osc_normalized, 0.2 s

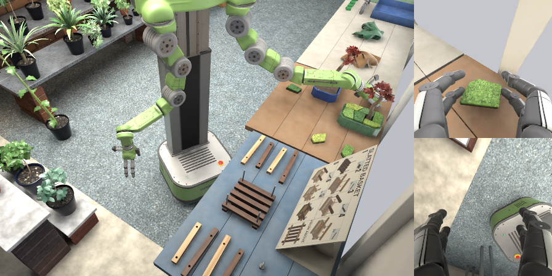R 120 -438 544, 0 0 -100, -86 51 0, 126, tips 18 -74 147, 18 74 147, -18 74 147, -18 -74 147. L 544 810 878, 32 80 -50, 93 -37 0, 64, tips 18 40 147, 18 -40 146, -18 -43 147, -18 43 147. Base. Camera 1184 -570 1854, -59 33 -73, 47 88 2

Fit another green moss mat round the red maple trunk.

[0.000, 0.000, 0.000, 0.000, 0.000, 0.000, -1.00, 0.000, 0.000, 0.000, 0.000, 0.000, 0.000, 0.000, 0.000, 0.000, 0.000, 0.000, 0.000, -0.031, -0.228, 0.153, -0.022, 0.003, -0.064, -0.03, 0.000, 0.000, 0.000, 0.000, 0.000, 0.000, 0.000, 0.006, 0.000, 0.000, -0.007, -0.006, 0.000, 0.000, 0.000]
